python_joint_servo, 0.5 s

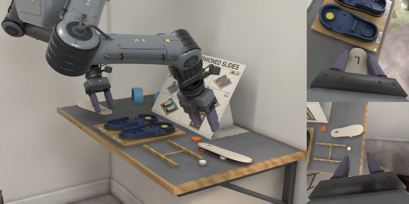R joints -55 41 38 133 -55 -28 -118, 277 -407 967, 48 12 -87, 26 -97 1, 52. L joints -16 56 -22 118 -53 -19 -158, 257 214 861, 8 -51 -86, -98 -18 1, 57. Torso joints 540. Base. Camera -494 -1353 1361, 51 82 -26, 85 -53 1
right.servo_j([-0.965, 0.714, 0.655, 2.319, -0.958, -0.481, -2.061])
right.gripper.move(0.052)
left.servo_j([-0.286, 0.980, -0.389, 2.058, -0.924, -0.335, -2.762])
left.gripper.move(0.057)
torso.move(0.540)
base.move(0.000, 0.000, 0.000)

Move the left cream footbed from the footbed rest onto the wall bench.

right.servo_j([-0.966, 0.714, 0.655, 2.320, -0.958, -0.482, -2.060])
left.servo_j([-0.302, 0.988, -0.393, 1.993, -0.902, -0.270, -2.871])
left.gripper.move(0.046)
